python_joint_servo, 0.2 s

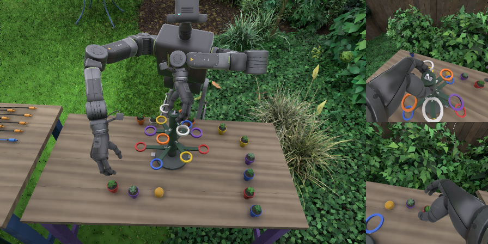R joints 114 24 -111 58 -72 40 -140, 735 -103 194, -1 42 -91, 100 1 0, 58, tips 15 10 124, 24 83 125, 6 84 125, -10 40 66, -21 39 59. L joints 135 25 -100 115 77 -98 153, 506 72 302, 41 -27 -87, -54 -84 0, 38, tips 16 -21 124, 24 -73 125, 7 -74 125, -10 -43 56, -22 -41 51. Torso joints 177. Base. Camera 1155 214 998, -66 -11 -74, -24 97 7
right.servo_j([1.982, 0.412, -1.943, 1.009, -1.261, 0.702, -2.451])
right.gripper.move(0.058)
right.move_thumb(0.015, 0.010, 0.124)
right.move_index(0.024, 0.083, 0.125)
right.move_middle(0.006, 0.084, 0.125)
right.move_ring(-0.010, 0.040, 0.066)
right.move_little(-0.021, 0.039, 0.059)
left.servo_j([2.351, 0.429, -1.753, 2.008, 1.350, -1.706, 2.664])
left.gripper.move(0.038)
left.move_thumb(0.016, -0.021, 0.124)
left.move_index(0.024, -0.073, 0.125)
left.move_middle(0.007, -0.074, 0.125)
left.move_ring(-0.010, -0.043, 0.056)
left.move_little(-0.022, -0.041, 0.051)
torso.move(0.177)
base.move(0.000, 0.000, 0.000)

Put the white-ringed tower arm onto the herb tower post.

right.servo_j([1.981, 0.411, -1.942, 1.007, -1.260, 0.703, -2.453])
right.move_middle(0.007, 0.084, 0.125)
right.move_ring(-0.010, 0.041, 0.065)
left.servo_j([2.350, 0.429, -1.754, 2.007, 1.351, -1.706, 2.663])
left.gripper.move(0.042)
left.move_thumb(0.016, -0.018, 0.124)
left.move_index(0.024, -0.075, 0.125)
left.move_middle(0.007, -0.076, 0.125)
left.move_ring(-0.011, -0.043, 0.056)
